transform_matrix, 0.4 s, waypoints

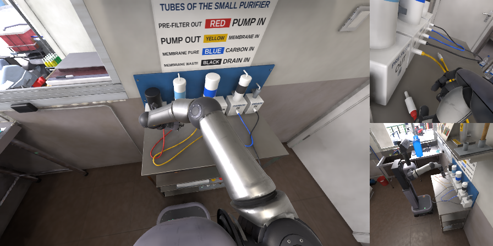R 549 -16 48, 46 -13 -88, -27 -96 0, 19, tips 14 17 91, 14 61 91, 5 37 63, -8 34 55. Base. Head -8 52. Camera 126 -10 608, 61 -9 -79, -14 -99 0
matrix: 0.845 -0.272 0.460 0.549 -0.239 -0.962 -0.129 -0.016 0.478 -0.001 -0.878 0.048; gripper: 0.019; thumb: 0.014 0.017 0.091; index: 0.014 0.061 0.091; middle: 0.005 0.037 0.063; ring: -0.008 0.034 0.055
base: 0.000 0.000 0.000
head: -0.139 0.908

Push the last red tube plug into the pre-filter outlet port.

matrix: 0.837 -0.289 0.465 0.572 -0.254 -0.957 -0.138 -0.021 0.485 -0.002 -0.875 -0.002; thumb: 0.014 0.018 0.090; middle: 0.005 0.037 0.062
head: -0.138 0.907
